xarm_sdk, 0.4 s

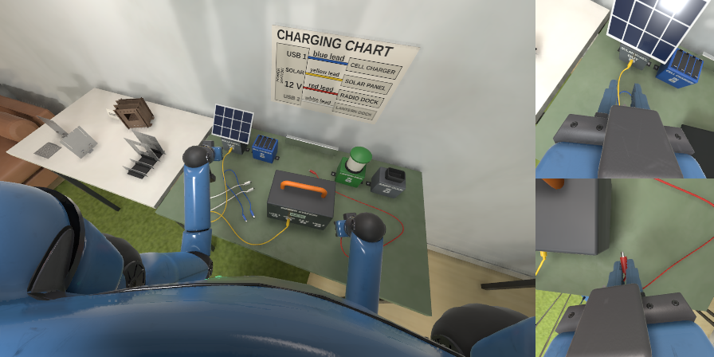R 371 -217 132, 31 -4 -95, 19 -98 11, 10. L 591 315 197, 71 12 -70, 14 -99 -2, 28. Base. Camera 98 12 829, 53 9 -84, 17 -99 0
right.set_servo_cartesian([370.8, -217.5, 131.6, 173.5, -17.2, 13.2])
right.set_gripper_position(94)
left.set_servo_cartesian([590.7, 315.3, 197.3, -178.3, -45.8, 7.1])
left.set_gripper_position(257)
base.move(0.0, 0.0, 0.0)

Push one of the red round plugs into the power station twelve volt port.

right.set_servo_cartesian([341.0, -144.0, 107.7, 178.8, -21.1, -0.9])
right.set_gripper_position(1)
left.set_servo_cartesian([590.8, 315.2, 197.2, -178.3, -45.8, 7.1])
base.move(0.0, -0.2, 0.0)
